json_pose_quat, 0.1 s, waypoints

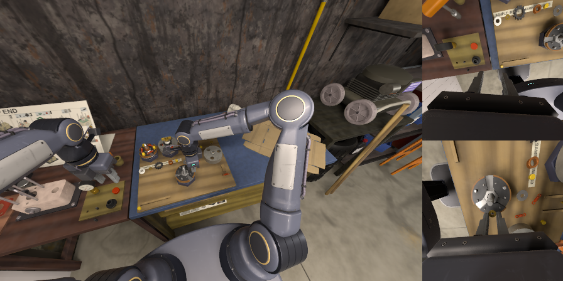R 414 -37 89, 0 0 -100, 100 0 0, 16. L 372 254 205, 0 0 -100, -25 -97 0, 40. Base. Camera 49 -21 666, 65 -18 -74, -27 -96 0
{"right": {"position": [0.414, -0.037, 0.089], "rotation": [0.002, -0.707, -0.707, 0.001], "gripper": 0.016}, "left": {"position": [0.372, 0.254, 0.205], "rotation": [0.002, 0.992, -0.126, 0.000], "gripper": 0.040}, "base": [0.000, 0.000, 0.000]}

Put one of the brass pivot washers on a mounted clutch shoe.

{"right": {"position": [0.414, -0.037, 0.082], "rotation": [0.000, -0.709, -0.705, 0.003], "gripper": 0.014}, "left": {"rotation": [0.001, 0.992, -0.123, 0.000]}, "base": [0.001, -0.001, 0.000]}
